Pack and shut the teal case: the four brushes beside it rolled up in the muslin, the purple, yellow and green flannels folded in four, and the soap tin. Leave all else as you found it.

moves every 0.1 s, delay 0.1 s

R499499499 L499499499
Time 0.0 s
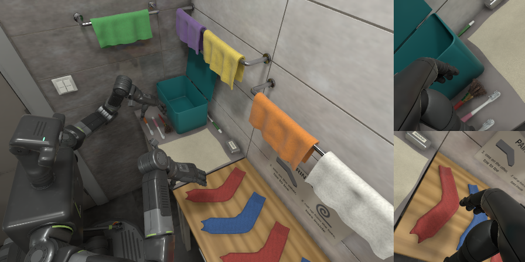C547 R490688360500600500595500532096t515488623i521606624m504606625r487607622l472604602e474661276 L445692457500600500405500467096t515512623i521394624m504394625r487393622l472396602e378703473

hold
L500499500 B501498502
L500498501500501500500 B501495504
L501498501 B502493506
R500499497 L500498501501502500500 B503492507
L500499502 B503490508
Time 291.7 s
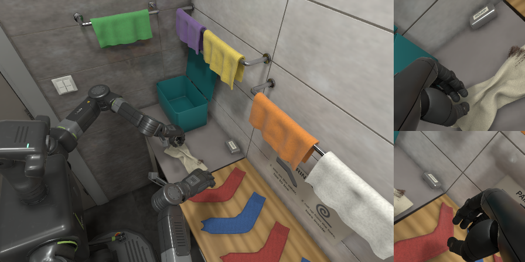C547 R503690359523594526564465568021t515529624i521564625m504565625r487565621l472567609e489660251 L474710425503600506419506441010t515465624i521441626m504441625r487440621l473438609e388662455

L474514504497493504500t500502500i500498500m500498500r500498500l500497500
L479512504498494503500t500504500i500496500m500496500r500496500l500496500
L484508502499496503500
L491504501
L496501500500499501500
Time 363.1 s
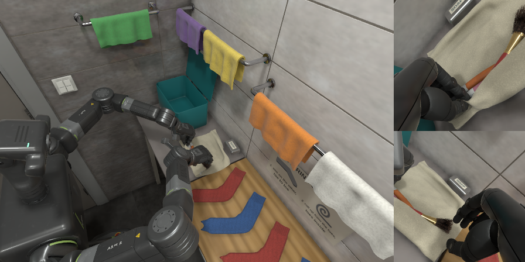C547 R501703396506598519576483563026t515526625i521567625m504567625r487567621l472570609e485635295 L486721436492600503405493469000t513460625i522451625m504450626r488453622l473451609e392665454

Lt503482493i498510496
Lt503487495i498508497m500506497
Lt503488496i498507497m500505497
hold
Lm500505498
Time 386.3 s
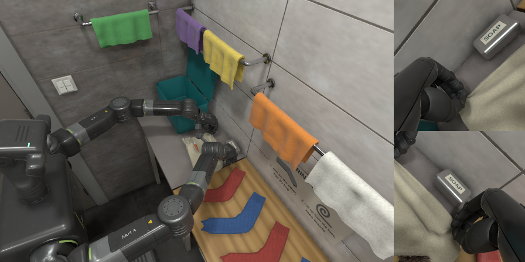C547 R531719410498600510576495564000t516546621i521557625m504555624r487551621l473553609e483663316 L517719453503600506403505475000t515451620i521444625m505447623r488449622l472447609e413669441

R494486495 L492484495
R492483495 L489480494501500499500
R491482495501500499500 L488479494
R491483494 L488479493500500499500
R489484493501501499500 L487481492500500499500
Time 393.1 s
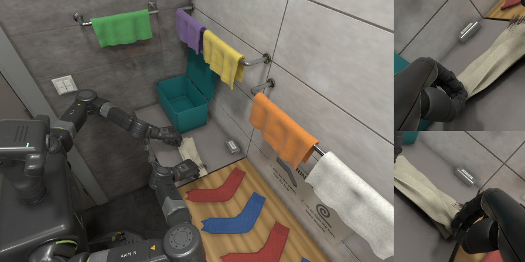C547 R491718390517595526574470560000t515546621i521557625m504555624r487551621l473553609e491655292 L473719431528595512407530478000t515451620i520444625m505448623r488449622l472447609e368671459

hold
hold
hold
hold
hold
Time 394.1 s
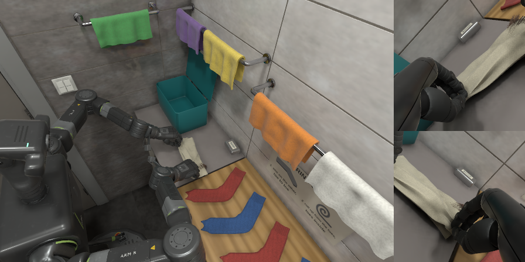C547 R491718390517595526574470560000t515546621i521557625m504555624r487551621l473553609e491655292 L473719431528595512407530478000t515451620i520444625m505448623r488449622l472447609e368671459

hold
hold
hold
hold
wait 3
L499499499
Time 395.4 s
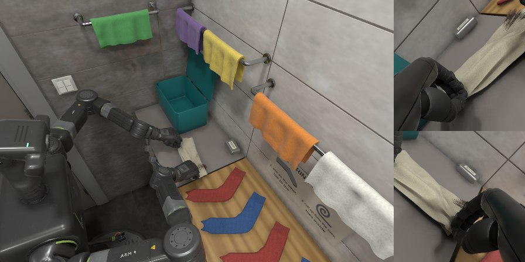C547 R490721390514596523575475560000t515547621i521557625m504555624r487551621l473553609e491656293 L472722431524596511406526478000t515451620i520444625m505448623r488449622l472447609e369672459

hold
hold
hold
hold
Rt501508497i499491497 Lt502495498i500508497m500501500
R499498499499500500500t501506498i499492498m501498499 L499498498t502497499i500507498
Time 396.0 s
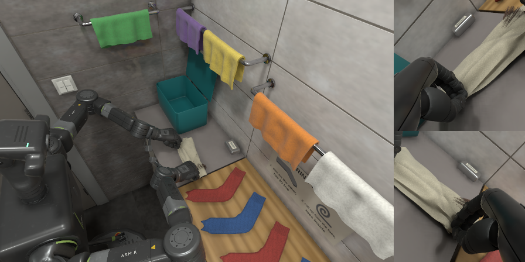C547 R490722390514596523576475561000t515546621i521557625m504555624r487551621l473553609e491656293 L472723431522597511406524477000t515451620i521444625m505448623r488449622l472447609e369672459

R498497498t501502499i499494498m501499499r500502500l500502500 L499497498t501501500i500505498m500499500r500498500l500499500
R498495498t500494501i500499499m500502500r500506501l500506500 L498495498t501508503i500500499m499495501r500494500l500495500
R498495498t500488503i500504500m500506501r500509500l499509500 L498495498t500515504i500496500m499492501r500492499l501494500
R498495498t500489503i500503500m500504501r500506500l500506500 L498495497t500513504m500494502r500493500l500494500
R498495499t500489502i500507501m500507501r500507500l500507500 L499495498t500511502i500493501m500494501r500492500l500493500
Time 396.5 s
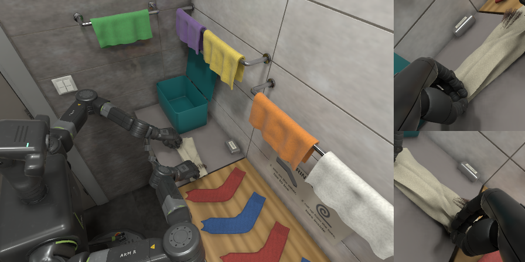C547 R489720389514597522575476561008t515536624i521559625m504559625r487559621l472561609e491654293 L471721430522597511406524477008t515464624i521441625m504441625r488441621l473441609e369671459

R499493499500499501500t500496500i500503500m500502500r500503500l500503500 L499493498t500505500i500497500m500497500r500496500
R500491499t500494500i500506500m500506500r500506500l500506500 L500490499t500506500i500495500m500495500r500494500l500493500
R501489499500500500500t500499500i500501500m500501500r500502500l500502500 L500489499t500502500i500499500m500498500r500499500l500497500
R501488499t500494500i500506500m500506500r500506500l500506500e498490501 L500488499t500506500i500494500m500495500r500495500l500494500
R501488499t500498500i500502500m500502500r500502500l500502500 L500488499t500503500i500498500m500498500r500498500l500498500
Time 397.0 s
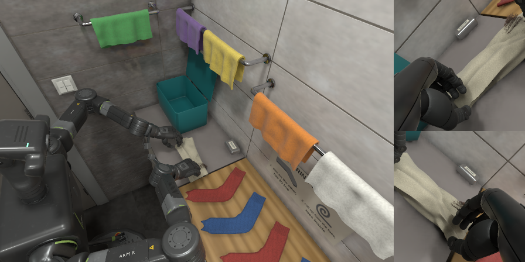C547 R490716390513597522575476561021t515529624i521565625m504565625r487565621l472567609e490651292 L472717430522597511406524477021t515471624i521435625m504435625r488435621l472433609e369670459

R500488499t500494500i500506500m500506500r500506500l500506500 L501488499t500506500i500494500m500494500r500494500l500494500
R501488499t500498500i500502500m500502500r500502500l500502500 L501489499t500502500i500498500m500498500r500498500l500498500
R501490500t500495500i500505500m500505500r500505500l500505500 L501490499t500505500i500495500m500495500r500495500l500495500
R501492500m500503500 L500492499t500503500
L500495499
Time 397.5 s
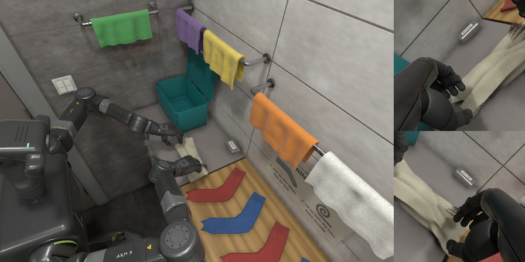C547 R490711390513597522575476561033t515523624i521571625m504571625r487572622l472574609e490648292 L472713431522597511406524477034t515477624i521429625m504429625r488428621l472426609e369668459

hold
hold
R501495493500499499500 L503497497500499501500t500499500r500501500l500501500e507495499
R503492486501499498500 L507496495500499502500t500498500i500502500m500503500r500503500l500502500
R506488479501498498500 L512494492500499503500t500496500i500501500m500501500
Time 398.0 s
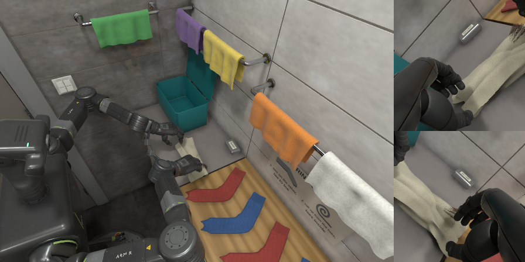C547 R491709388514596522574475562035t515522624i521572625m504572625r487573622l472575609e490647289 L473711430521597511406523477034t515477624i521428625m504428625r488428621l472426609e371667459

R507486474501497498500 L515494490499499504500t501491498i500504499m500502499r500503500l500503500
R508483472501497497500 L517492490499498505500t500498500i500503500m500502500
R508483471502497496500 L518493490499498505500t500497500i500502500m500502500r500502500l500503500
R508484471502497496500 L519494489499498505500t500502501i500499501
R508484470502496496500 L520497488498498505500t500499500i500501500
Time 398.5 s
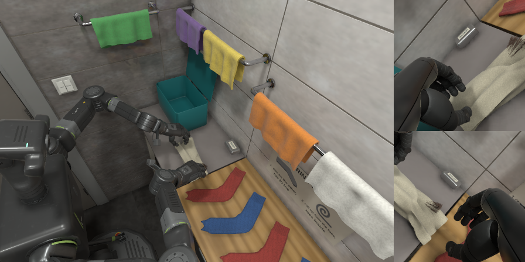C547 R495702375518595525570469565035t515522624i521572625m504572625r487573622l472575609e490644272 L482709425513599509405515474026t515472624i521431625m504431625r488432621l472430609e384665456

R508486470502495495500 L522500487498498505500t501492498i500505499m500503499
R508486470502495494500 L524503486498498506500t500499500i500501500m500501500
R509487469502494494500 L526504486498498506500t499503501i500500501e535496485
R508487471503494495500 L525504486497498505500t499506501e532496485
R506489476502495496500e489501465 L520503488498498504500
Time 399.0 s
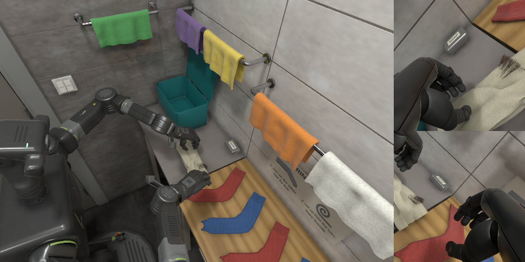C547 R500695360525592531560460570035t515522624i521572625m504572625r487573622l472575609e486645251 L494711419502600505405504470025t515472624i521433626m504433625r488432621l472430609e401663450

R504492482501497497500e491500476 L514503491498499503500
R502494491501498498500e494498487 L507501496499499502500
Re498500495
R499499500
hold
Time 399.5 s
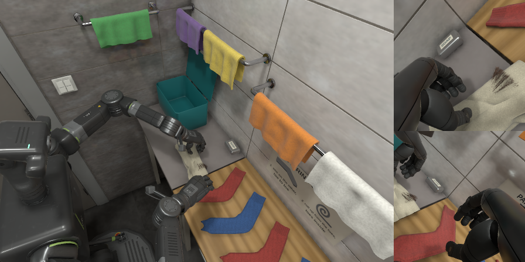C547 R501693355526591533556458571035t515522624i521572625m504572625r487573622l472575609e483645244 L498712416499600504405500468026t515474624i521433626m504433625r488432621l472430609e406663447

hold
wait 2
L499499501
R499499501 L499499502
hold
hold
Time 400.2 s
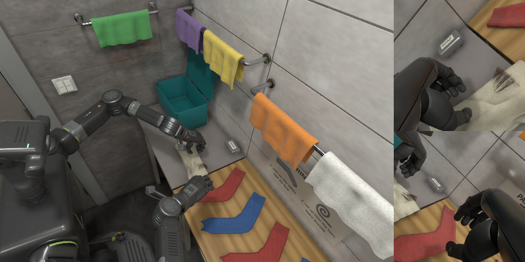C547 R501694355526591533557458571035t515522624i521572625m504572625r487573622l472575609e483645245 L498712417499600504405500468026t515474624i521433626m504433625r488432621l472430609e405663447

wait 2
L498501499
L498504499500500501500
L498505499499500502500
L498505499499500502500
L498505499499500502500
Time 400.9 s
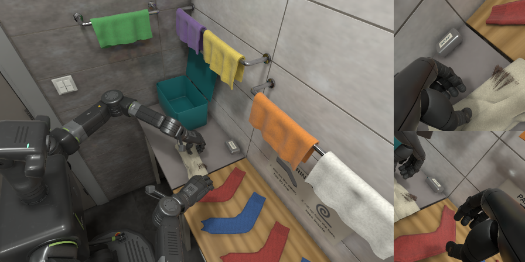C547 R501694356526591533557458571035t515522624i521572625m504572625r487573622l472575609e483645245 L497714417497600503405498468026t515474624i521433626m504433625r488432621l472430609e406664447

L498505499
L498505500499500502500
L498505500499500502500
L498505500499500502500
L499505499
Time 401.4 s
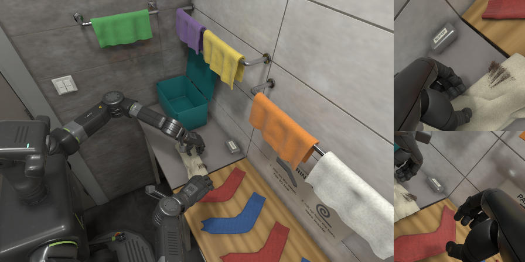C547 R501694356526591533557458571035t515522624i521572625m504572625r487573622l472575609e483645245 L496717416493600501405494468026t515474624i521433626m504433625r488432621l472430609e406665446

L499505499
L498505499
L498504500
L499504500
L499504500
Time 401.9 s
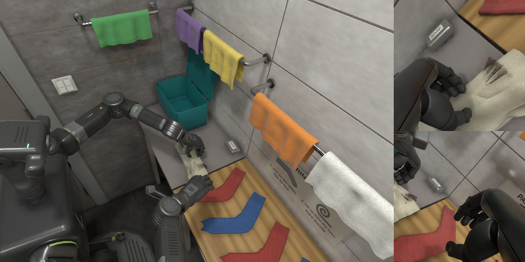C547 R501694356526591533557458571035t515522624i521572625m504572625r487573622l472575609e483645245 L496720416493600501405494469026t515474624i521433626m504433625r488432621l472430609e406667446

L499505499
L499504499
L499504500
L499504500
L499505500
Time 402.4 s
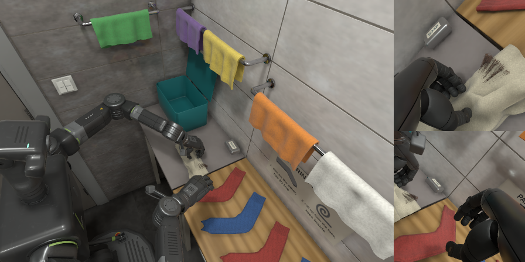C547 R501694356526591533557458571035t515522624i521572625m504572625r487573622l472575609e483645245 L496723416493600501405494469026t515474624i521433626m504433625r488432621l472430609e406668446

L499499500
hold
hold
hold
Lt501499500
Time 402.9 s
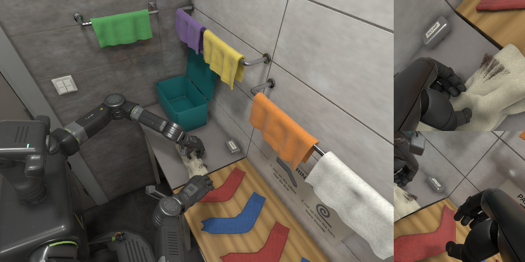C547 R501694356526591533557458571035t515522624i521572625m504572625r487573622l472575609e483645245 L496723416493600501405493468026t515474624i521433626m504433625r488432621l472430609e407668446

hold
Lt501499501
hold
hold
hold
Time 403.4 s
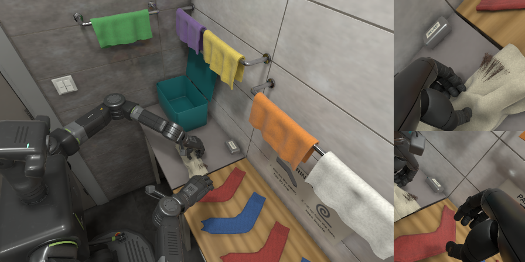C547 R501693356526591533557458571035t515522624i521572625m504572625r487573622l472575609e483645245 L496723416493600501405493468026t515473625i521433626m504433625r488432621l472430609e407668446

hold
hold
Lt500500499
hold
hold
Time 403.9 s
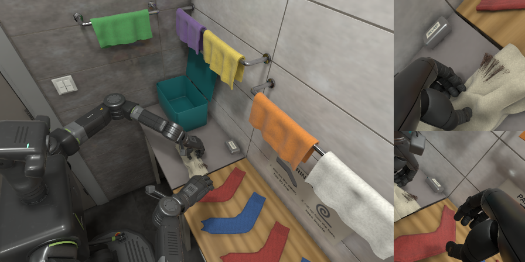C547 R501694356526591533557458571035t515522624i521572625m504572625r487573622l472575609e483645245 L496723416493600501405493468026t515473624i521433626m504433625r488432621l472430609e407668446

hold
hold
hold
hold
Lt500498500i500502499m500502500r500502500l500503500
Lt500496499i500504499m500501500r500507500l500507500
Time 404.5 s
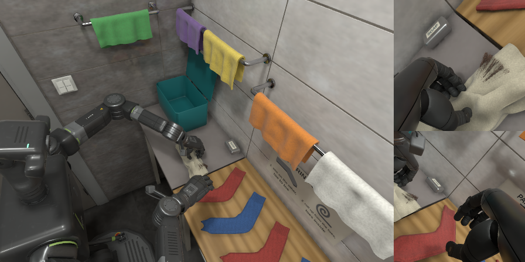C547 R501694356526591533557458571035t515522624i521572625m504572625r487573622l472575609e483645245 L496723416493600501405493468026t515473624i521433626m504433625r488432621l472430609e407668446

Lt501487497i500508498m500503499
L499500500t502480494i499512497m500505498
Lt502482494r500502500
Lt501489497i499508498m500502500r500502500l501501500
L499500500t500493498i500508498l500502500
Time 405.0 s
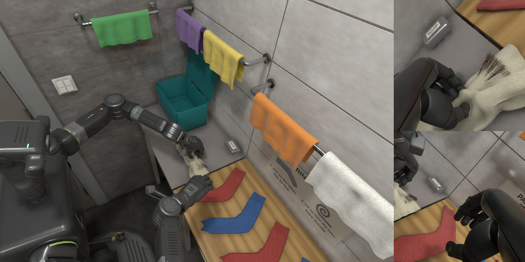C547 R501693356526591533557458571035t515522624i521572625m504572625r487573622l472575609e483645245 L496723416493600501405494468012t516464622i521436625m504438623r488439622l472437609e407668446

Lt501486495i500513496m500502500r500502500
Lt501485495i500514496m500503500l500502500
Lt501484495
Lt501484494m500503499r500501500
Lt501483494i499515495m500504499r500502500l500502500
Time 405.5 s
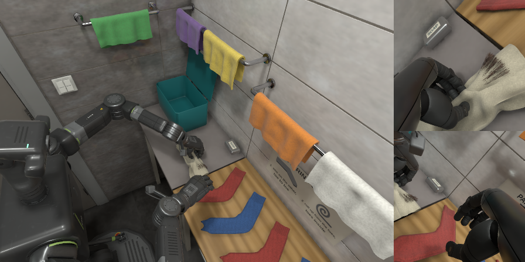C547 R501694355526591533557458571035t515522624i521572625m504572625r487573622l472575609e483645245 L496723416493600501405494468011t516464623i521436626m504439624r488441622l472440609e407668446

hold
hold
Lr500502500
L499500500
hold
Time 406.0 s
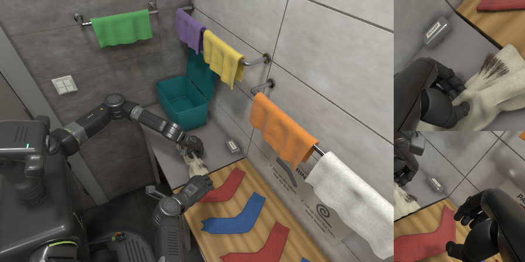C547 R501694355526591533557458571035t515522624i521572625m504572625r487573622l472575609e483645245 L496723416493600501405494468011t516464623i521437626m504440624r488442622l472442609e407668446

Lr500504498
hold
Lt501482494
Li499515496
Lt501482493i499516495m500504499l500501500
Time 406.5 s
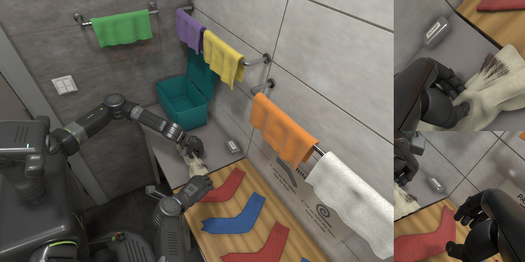C547 R501694356526591533557458571035t515522624i521572625m504572625r487573622l472575609e483645245 L496723416493600501405494468011t516465623i521437626m504440624r487444621l472442609e407668446

Lt501481493
Lm501505499l500501500
Lt502480493i500517495
Ll500501500
hold
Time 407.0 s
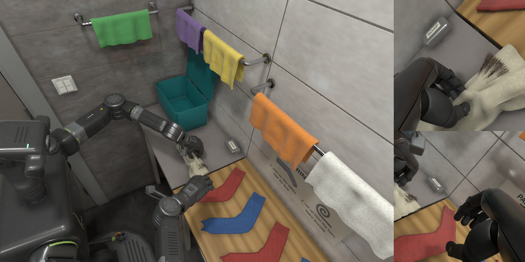C547 R501694356526591533557458571035t515522624i521572625m504572625r487573622l472575609e483645245 L496723416493600501405494468011t516465624i521437626m504441625r487444621l472443609e407668446

Lt501479492i499517494m500505498l500501500
Lt501478492
hold
L499499500l501501500
L499498500m500505498
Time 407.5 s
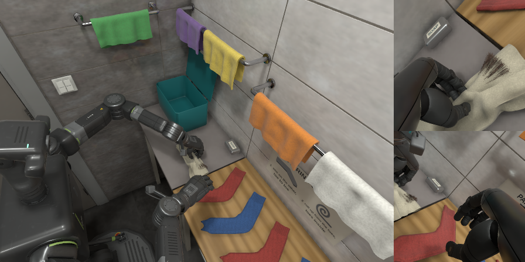C547 R501694356526591533557458571035t515522624i521572625m504572625r487573622l472575609e483645245 L496723416493600501405494468011t516465624i522438626m504441625r487445621l472444609e407668446

L499497500500500501500
L499495499t501481493i499516495r500501500
L499494499
L499494500
L498494500
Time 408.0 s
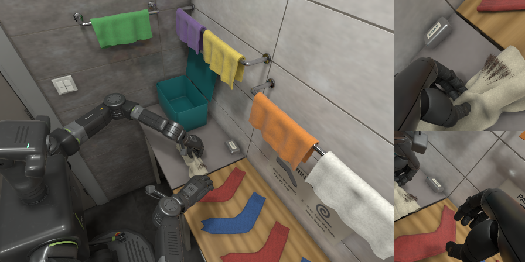C547 R501694356526591533557458571035t515522624i521572625m504572625r487573622l472575609e483645245 L496721416492600501405493468011t516466624i522438627m504441625r487445621l473445609e407667446

L499493500t501480493
L499492500
L499491500
L499491500i498515495l500501500
L499491499
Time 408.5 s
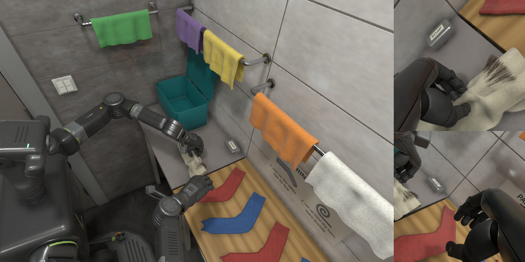C547 R501694356526591533557458571035t515522624i521572625m504572625r487573622l472575609e483645244 L496718416492600501405493468011t516466624i522439626m504442624r487445621l473445609e407666446

L499491499
L499491499
L499493500
L499495500
L499496500
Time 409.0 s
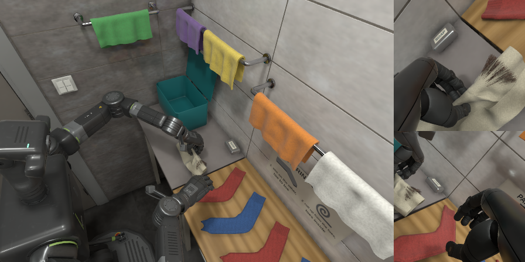C547 R501694356526591533557458571035t515522624i521572625m504572625r487573622l472575609e483645244 L496715416492600501405493468011t516466624i521439627m504442624r487445621l473446609e407664446

hold
hold
hold
hold
hold
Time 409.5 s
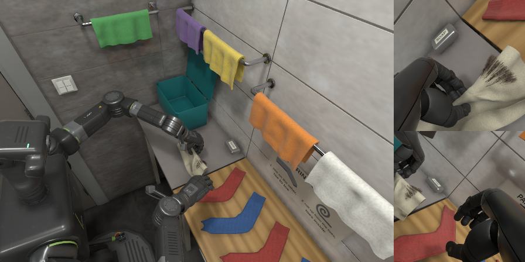C547 R501694356526591533557458571035t515522624i521572625m504572625r487573622l472575609e483645245 L496714416492600501405493468011t516466624i521439627m504442624r487445621l473446609e407664446

L498497500
L498494500
L498491500
L498489500500499499500
L497488500
